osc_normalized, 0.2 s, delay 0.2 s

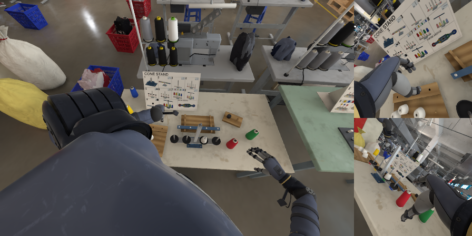R 493 -153 167, 12 59 -80, 20 77 60, 96, tips 15 -12 123, 21 106 124, 4 106 125, -13 107 122, -28 104 102. L 339 417 164, 0 0 -100, -68 -74 0, 50, tips 15 -14 124, 24 -79 126, 7 -79 125, -10 -40 66, -21 -39 59. Base. Head 44 60. Camera 98 47 889, 36 35 -87, 70 -72 0

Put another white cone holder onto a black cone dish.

[0.000, 0.000, 0.000, 0.000, 0.000, 0.000, -1.00, 0.000, 0.000, 0.000, 0.000, 0.000, 0.000, 0.000, 0.000, 0.000, 0.000, 0.000, 0.000, 0.000, 0.000, 0.000, -0.262, 0.008, -0.127, 0.001, -0.002, 0.023, -0.04, 0.000, 0.000, 0.000, 0.000, 0.000, 0.000, 0.000, 0.000, 0.000, 0.000, 0.000, 0.000, 0.000, 0.000, 0.000, 0.000, 0.000, 0.000, 0.000, 0.000]
